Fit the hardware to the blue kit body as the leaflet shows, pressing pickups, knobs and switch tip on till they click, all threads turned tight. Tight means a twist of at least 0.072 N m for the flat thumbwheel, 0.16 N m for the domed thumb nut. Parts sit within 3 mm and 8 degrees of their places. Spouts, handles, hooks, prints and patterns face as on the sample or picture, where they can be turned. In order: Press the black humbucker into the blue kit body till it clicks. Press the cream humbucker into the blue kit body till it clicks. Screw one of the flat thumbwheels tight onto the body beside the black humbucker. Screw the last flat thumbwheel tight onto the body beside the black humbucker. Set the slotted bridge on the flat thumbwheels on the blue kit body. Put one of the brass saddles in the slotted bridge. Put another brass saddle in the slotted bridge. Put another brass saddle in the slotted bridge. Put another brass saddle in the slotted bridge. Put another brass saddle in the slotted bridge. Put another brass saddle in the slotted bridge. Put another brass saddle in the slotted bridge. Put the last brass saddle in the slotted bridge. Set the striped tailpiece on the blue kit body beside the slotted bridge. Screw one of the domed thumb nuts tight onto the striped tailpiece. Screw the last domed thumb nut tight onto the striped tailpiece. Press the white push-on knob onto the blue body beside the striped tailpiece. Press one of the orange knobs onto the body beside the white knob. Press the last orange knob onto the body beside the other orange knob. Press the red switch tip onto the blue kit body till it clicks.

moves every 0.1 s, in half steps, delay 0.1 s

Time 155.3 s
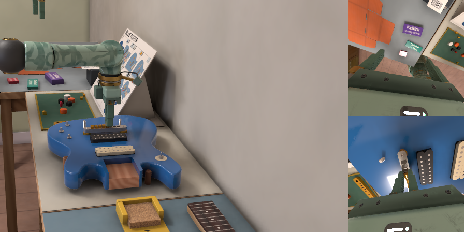C520 R459638600501600500531500405012e397579560 L359589780499600499546500411110e289552787

hold
hold
R498506498
R500500498
R502494500
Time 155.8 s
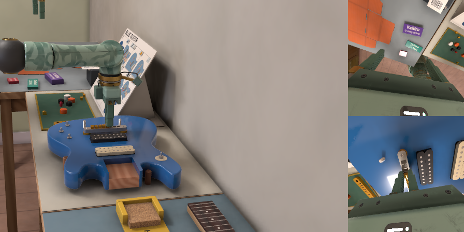C520 R459638600501600500531500405012e397580560 L359589780499600499546500411110e289552787

R504490500
R504490502
hold
R500498500
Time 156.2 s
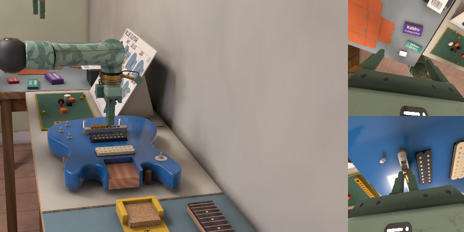C520 R460636601501600500530500405012e398579561 L359589780499600499546500411110e289552787

hold
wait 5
R496502500
R494506497
R494508497
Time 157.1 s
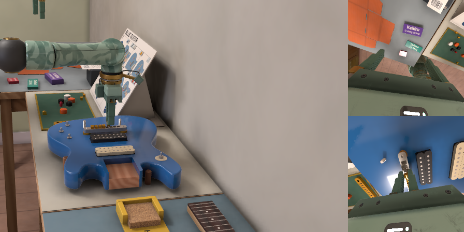C520 R459637601501600500531500405012e398579561 L359589780499600499546500411110e289552787

R496506498
R498504500
R498504500
R498506500
